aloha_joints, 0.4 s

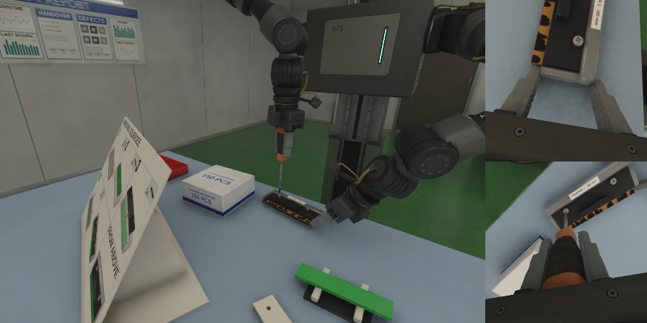R joints 111 3 -128 113 -48 6 -136, 440 -73 168, 0 0 -100, 49 87 0, 29. L joints 71 29 -110 91 -32 8 48, 469 71 18, -11 -60 -79, -98 18 0, 58. Torso joints 800. Base. Camera 1035 232 392, -75 -56 -36, -60 80 0
[1.241, 0.505, -1.915, 1.589, -0.566, 0.142, 0.840, 0.52, 1.937, 0.053, -2.241, 1.972, -0.843, 0.110, -2.367, 0.26, 0.800, 0.000, 0.000, 0.000]

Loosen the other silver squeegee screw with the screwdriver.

[1.239, 0.505, -1.916, 1.588, -0.564, 0.140, 0.838, 0.43, 1.882, 0.092, -2.154, 1.962, -0.949, 0.091, -1.443, 0.00, 0.801, 0.000, 0.000, 0.000]
